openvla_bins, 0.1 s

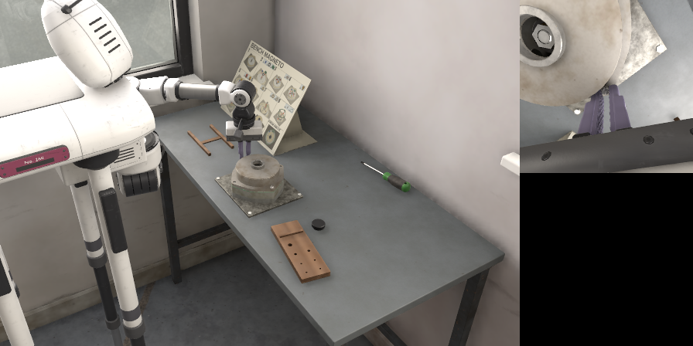R -48 -52 1806, 0 82 58, -100 3 -4, 9. Base. Camera 1065, 0 -82 -57

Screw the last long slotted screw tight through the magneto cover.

129 128 128 128 136 134 44 128 128 128
